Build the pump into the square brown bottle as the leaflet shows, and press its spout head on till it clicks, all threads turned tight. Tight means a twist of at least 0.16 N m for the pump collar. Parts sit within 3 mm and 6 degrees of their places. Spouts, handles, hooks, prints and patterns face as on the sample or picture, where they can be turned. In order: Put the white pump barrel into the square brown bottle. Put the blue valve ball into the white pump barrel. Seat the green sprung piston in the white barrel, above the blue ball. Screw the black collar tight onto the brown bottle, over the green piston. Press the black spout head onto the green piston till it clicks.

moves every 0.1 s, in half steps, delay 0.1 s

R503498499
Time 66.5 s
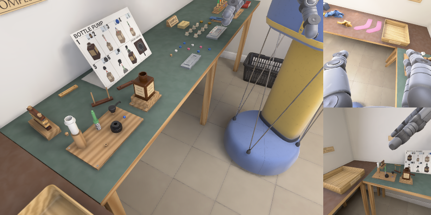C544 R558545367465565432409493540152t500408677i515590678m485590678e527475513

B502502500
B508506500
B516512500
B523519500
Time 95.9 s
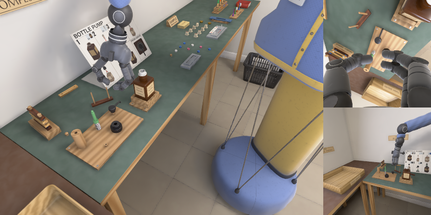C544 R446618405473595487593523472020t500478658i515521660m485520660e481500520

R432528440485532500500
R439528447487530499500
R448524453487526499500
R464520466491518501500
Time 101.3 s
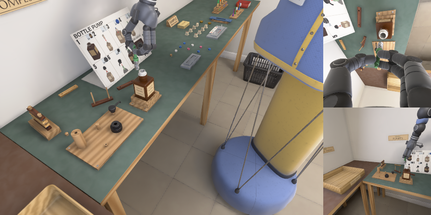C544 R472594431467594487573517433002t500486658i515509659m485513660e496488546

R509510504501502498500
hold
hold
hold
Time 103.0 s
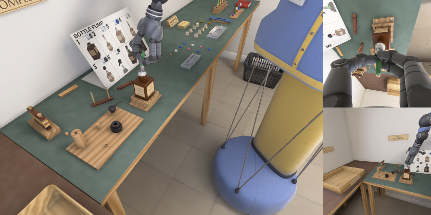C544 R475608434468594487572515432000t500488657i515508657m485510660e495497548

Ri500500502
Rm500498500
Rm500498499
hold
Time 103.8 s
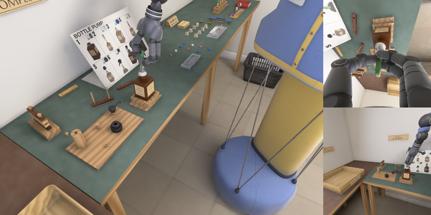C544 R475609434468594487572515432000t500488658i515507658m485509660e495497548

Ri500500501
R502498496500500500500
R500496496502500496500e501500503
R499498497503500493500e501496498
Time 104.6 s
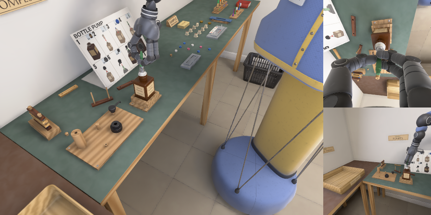C544 R474609434474596488573511433000t500488658i515507658m485509659e494495547

R499514497
R501516498
R503514499500500500500
R503512499
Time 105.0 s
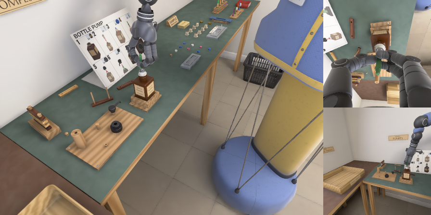C544 R474612434481598490574508433000t500488657i515506658m485509659e493497545

hold
hold
hold
R504504500
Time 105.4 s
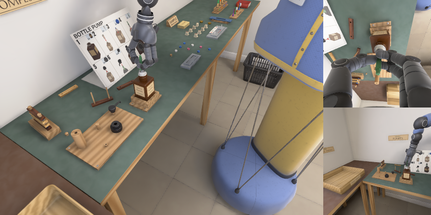C544 R474613434481598490574508433000t500488657i515506658m485509659e493497545

R504508500
R504512500
R503512499
R503512499
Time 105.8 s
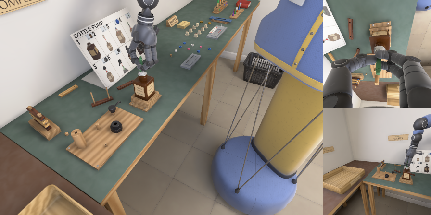C544 R474614434481598490574508433000t500488657i515506658m485509659e492498545

R503510499
hold
hold
R504502500
hold
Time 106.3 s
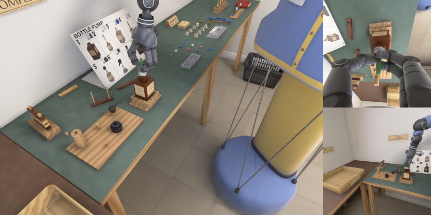C544 R474616434481598490574508433000t500488657i515506658m485509659e492499544

Rt500501500
R503500499t500498500i500505501m500502500
Rt500493501i500511502m500508501
Rt500489502i500515502m500512501
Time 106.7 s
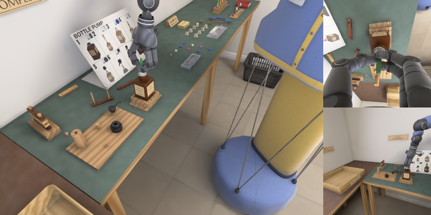C544 R474616434481598490574508433000t500488657i515507658m485509659e492500544

Rt500491501i500514503m500511501
Ri500512503m500507500
Ri500510503m500503500
Ri500508503
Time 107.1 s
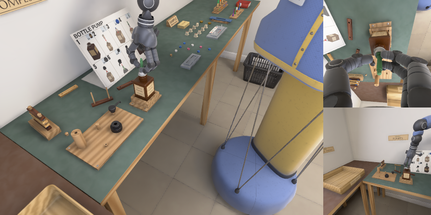C544 R474616434481598490574508433019t500478659i515519658m485521660e492500544

hold
Ri500498500
Ri500496499
hold
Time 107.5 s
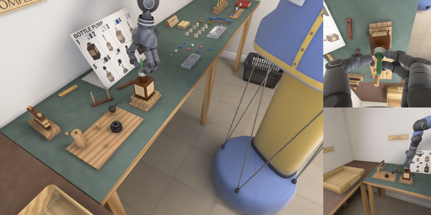C544 R474617434481598490574508433024t500477659i515526661m485522660e492500544

hold
R504490500m500499500
R509484499t500502499i500498499m500498499
R513476499t500500499i500499500m500499500
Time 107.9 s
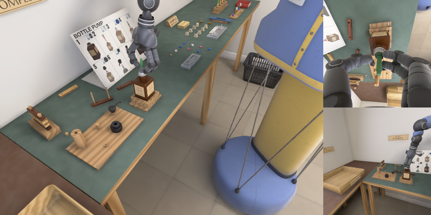C544 R474616434481598490574508433022t500477659i515522660m485522660e492499545

R515474500t500502499i500498499m500498499
R513474501
R509480499t500500501i500499500m500499500e507490505
R505488498t500501500i500499500m500499500
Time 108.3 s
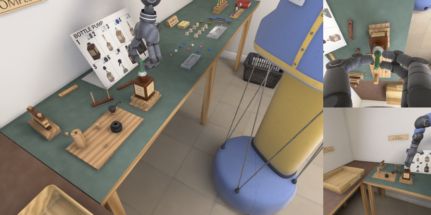C544 R476612434480598490574508433019t500478658i515521659m485520660e493497546

Ri500499500m500499500
Ri500500501m500500501
Rt500500501i500500501
Rt500503501i500497501m500497501
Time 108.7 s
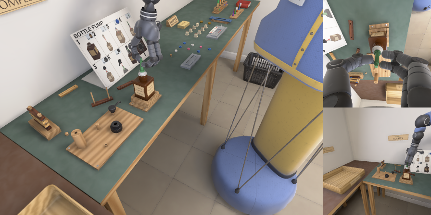C544 R476610434481598490574508433017t500479658i515520659m485519660e494496545

Rt500504501i500495500m500495500
Rt500505500i500495500m500495500
Rt500504500i500495500m500494500
Rt500503500i500495500m500495500
Rt500503500i500495500m500494500
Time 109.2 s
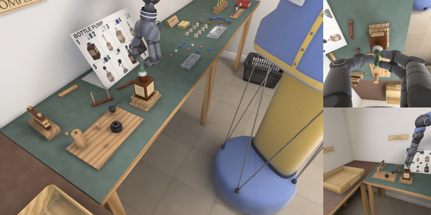C544 R477610434481598490574508433008t500484659i515515660m485514660e494496545

Rt500498500i500495500m500500499
Rt500500499i500498500m500498499
Rt500502498i500499499m500497498
hold
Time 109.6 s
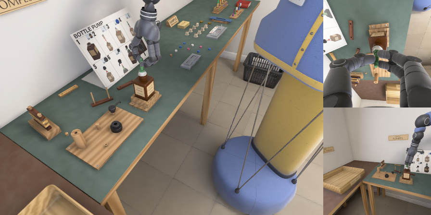C544 R477610434481598490574508433004t500484659i515509660m485512661e494496545

Rt500503499
R503496499
hold
hold
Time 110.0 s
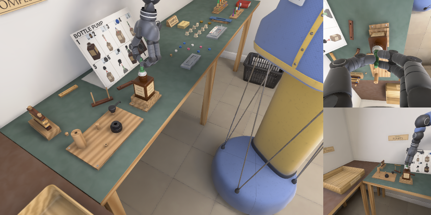C544 R476611434481598490574508433003t500485658i515509659m485512661e494496545

R501496498
R500498500
R500502500
R503506499
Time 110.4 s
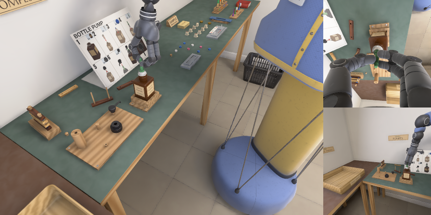C544 R476610434481598490574508433003t500485659i515509659m485512661e494496546

R503510499
R503514499
R503514499
R504514500
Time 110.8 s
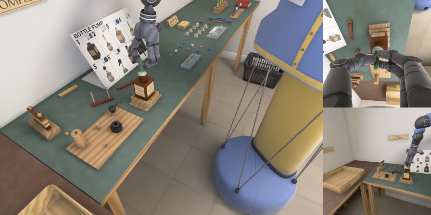C544 R476613434481598490574508433003t500485658i515509659m485512660e493497545

R504514500
R504512500
hold
R503502499
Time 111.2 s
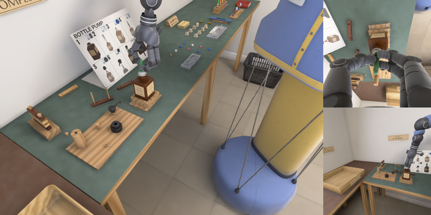C544 R476615434481598490574508433003t500485658i515509659m485512660e492499545

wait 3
Rt500501500m500499500
Rt500499500i500501500m500501500
Rt500498500i500503500m500502500
Rt500496500i500504500m500504500
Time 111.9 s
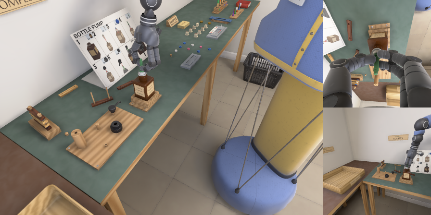C544 R476616434481598490574508433003t500485658i515509659m485512661e492499545

Rt500495500i500505500m500505500
Rt500491500i500512500m500510499
Rt500493500
Ri500508501m500505500
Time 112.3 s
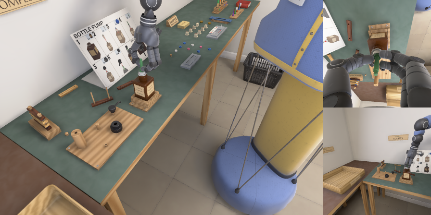C544 R476616434481598490574508433015t500479658i515516659m485518660e492499545

hold
hold
hold
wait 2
R503488497t500502500i500499500m500499500
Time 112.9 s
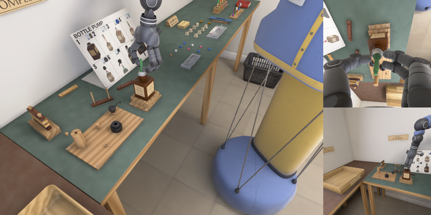C544 R476616434481598490574508433026t500475658i515523660m485523660e492499545

R503478497t500504499i500498499m500498499
R503474497t500501500i500499500m500499500
R503476497t500502499i500498499m500498499
R503484497t500501500
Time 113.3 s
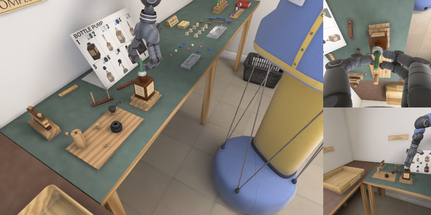C544 R476612434481598490574508433023t500477658i515522660m485522660e493498545

hold
Rt500501500
Rt500499501i500500501m500500501
Rt500502501i500498501m500498501
Rt500504501i500496501m500496501
Ri500495500m500495500
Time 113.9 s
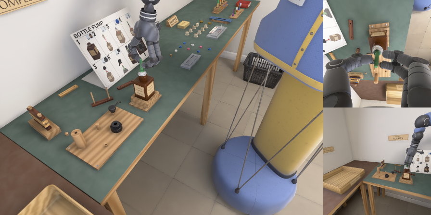C544 R476611434481598490574508433021t500478658i515521660m485521660e493497545

Rt500504500i500495500m500495500
Rt500503500i500495500m500495500
Rt500503500i500495500m500495500
Rt500504500i500495500m500495500
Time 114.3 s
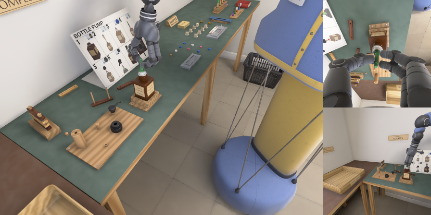C544 R476611434481598490574508433009t500483659i515515660m485515660e493497545

Rt500504500i500495500m500495500
Rt500499500i500495500m500500499
Rt500501498i500499499m500498498
Rt500505497i500498498m500495497
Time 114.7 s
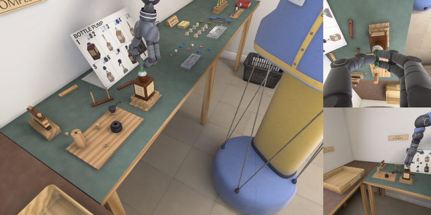C544 R476611434481598490574508433003t500485659i515510660m485512661e493497545

Rt500508495i500496496m500493496
Ri500496497m500493496
Rt500508496i500496498m500491496
Rt500506497i500499500m500492497
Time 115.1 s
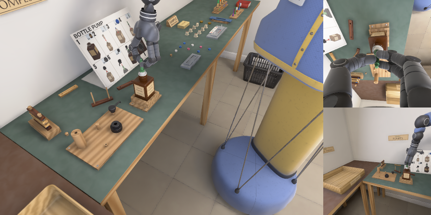C544 R476611434481598490574508433001t500486658i515506658m485512660e493497545

Rt500503499i500502502m500494498
Rt500502499i500503502
hold
R502500501e503500503
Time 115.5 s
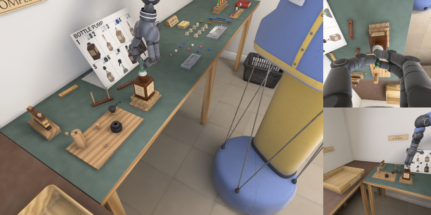C544 R476611434481598490574508433000t500486658i515505658m485512661e493497545

R501504503t500503498
R502506501
R502510501t500504498i500499500m500494497
R502514501t500505497i500499499m500493496
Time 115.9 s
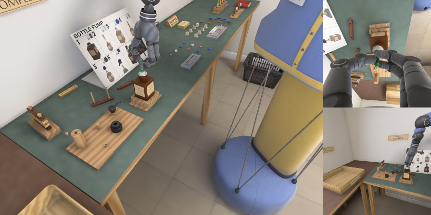C544 R476612434481598490574508433001t500486658i515507658m485512661e493497545

R502514501t500506497i500498499m500492496
R503514499i500498499m500491496
R503512499t500507497i500498499
R504508500m500490495
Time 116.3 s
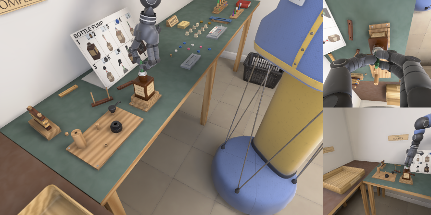C544 R476614434481598490574508433000t500486658i515505658m485512660e493498545

hold
hold
R502504501
R503506499
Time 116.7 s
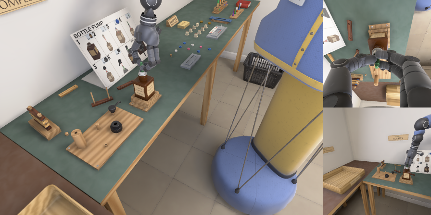C544 R476615434481598490574508433000t500487658i515504657m485513661e493499545

R503506499
hold
hold
hold
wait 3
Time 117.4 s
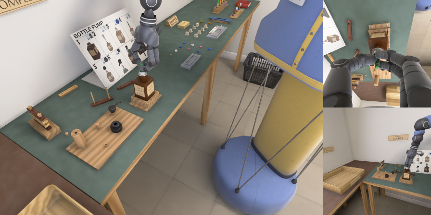C544 R476616434480598490574508433000t500487657i515504657m485512660e493499545

Rt500505498
Rt500502499m500495498
Rt500499500m500499500
Rt500498500i500502500m500502500
Rt500497500i500503500m500503500
Rt500496500i500505500m500504500
R504498500t500491501i500513502m500509500
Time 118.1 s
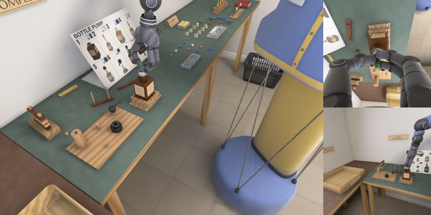C544 R476616434481598490574508433003t500485657i515506657m485515660e492499545

Rt500491501i500515502m500509500
Ri500513502
Rm500503500
Ri500503501
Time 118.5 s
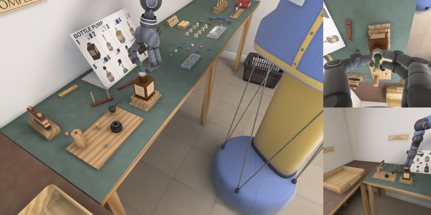C544 R476616434481598490574508433023t500476658i515520659m485523660e492499545

hold
Ri500501501
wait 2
R503484499t500495501i500505500m500505500
R503468499t500488502i500512501m500512501
R503452499e512476507
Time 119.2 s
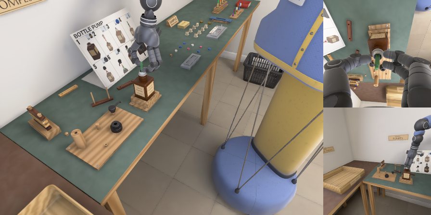C544 R476616434481598490574508433026t500475658i515523660m485524660e493499545

R502448496t500493501m500507501
R497464490502494501500
R493488484504486502500
R487508473507476505500
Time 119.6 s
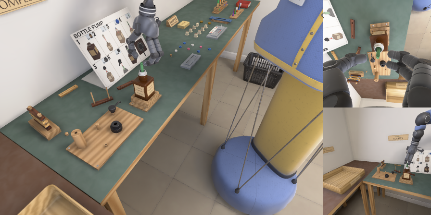C544 R476607434480598490575508434049t500463660i515535661m485535661e494494546

R482518465508470507500
R479522461508466507500
R479522461507464509500e481508466
R479524461507462509500e482506469
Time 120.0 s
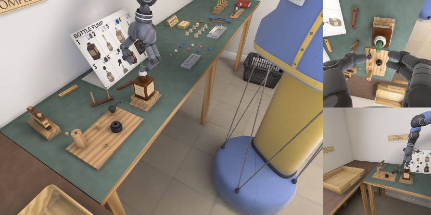C544 R471610427479597491586514452050t500463660i515535661m485535662e490494538

R478524463507462509500
R479526461506464507500
R479526461505464509500
R480526464507464509500
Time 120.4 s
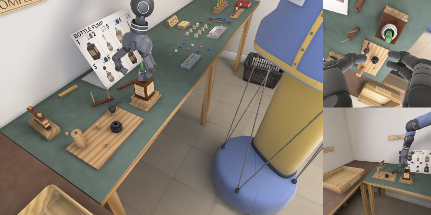C544 R466616419477597490595521479050t500463660i515535661m485535662e486496529

R482524465507464509500
R481524462507464509500e486510466
R481526462508464507500
R478526463508464507500
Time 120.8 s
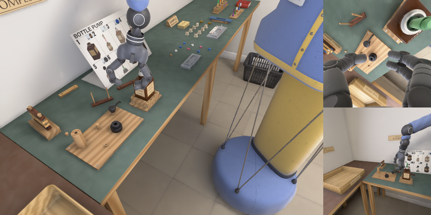C544 R461623411474596488596527506050t500463660i515535661m485535662e482498521

R478528463507464509500
R478526463507464509500
R480526464508464507500
R480526464508464507500e489512463
